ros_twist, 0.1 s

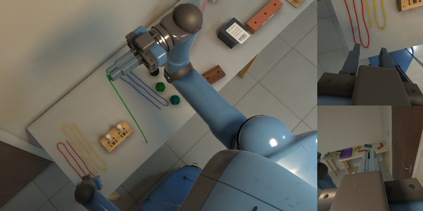R 436 -49 1707, 9 100 -3, 100 -9 0, 2. L 425 221 968, 25 -11 -96, -41 -91 0, 42. Base. Camera 156 73 2366, 22 -21 -95, -69 -72 0

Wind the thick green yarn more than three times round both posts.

right_twist: {linear: {x: 0.176, y: 0.197, z: -0.001}, angular: {x: 0.00, y: 0.00, z: 0.00}}
right_gripper: {position: 0.000}
left_twist: {linear: {x: 0.000, y: 0.000, z: 0.000}, angular: {x: 0.00, y: 0.00, z: 0.00}}
left_gripper: {position: 0.042}
cmd_vel: {linear: {x: 0.000, y: 0.000}, angular: {z: 0.00}}
